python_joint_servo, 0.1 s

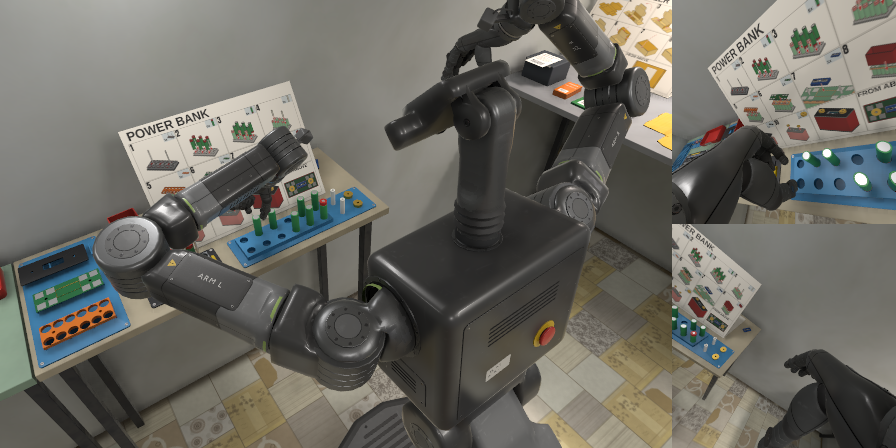R joints 138 67 -69 116 -79 110 -130, 360 -299 339, 0 0 -100, 100 0 0, 96, tips 15 -12 123, 21 106 124, 4 106 125, -13 107 122, -28 104 102. L joints 109 38 -87 115 64 -103 99, 504 149 118, 0 0 -100, -90 -44 0, 12, tips 15 -27 124, 16 -66 126, 6 -43 74, -10 -41 66, -22 -39 59. Torso joints 185. Base. Camera -220 412 761, 62 -40 -67, -56 -83 -2
right.servo_j([2.407, 1.177, -1.200, 2.018, -1.379, 1.922, -2.264])
right.gripper.move(0.096)
right.move_thumb(0.015, -0.012, 0.123)
right.move_index(0.021, 0.106, 0.124)
right.move_middle(0.004, 0.106, 0.125)
right.move_ring(-0.013, 0.107, 0.122)
right.move_little(-0.028, 0.104, 0.102)
left.servo_j([1.902, 0.655, -1.513, 2.014, 1.122, -1.798, 1.723])
left.gripper.move(0.012)
left.move_thumb(0.015, -0.027, 0.124)
left.move_index(0.016, -0.066, 0.126)
left.move_middle(0.006, -0.043, 0.074)
left.move_ring(-0.010, -0.041, 0.066)
left.move_little(-0.022, -0.039, 0.059)
torso.move(0.185)
base.move(0.000, 0.000, 0.000)

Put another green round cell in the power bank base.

right.servo_j([2.406, 1.179, -1.200, 2.019, -1.378, 1.921, -2.263])
left.servo_j([1.894, 0.481, -1.522, 1.948, 1.118, -1.781, 1.758])
left.gripper.move(0.013)
left.move_thumb(0.015, -0.028, 0.124)
left.move_index(0.015, -0.066, 0.126)
left.move_little(-0.021, -0.039, 0.059)
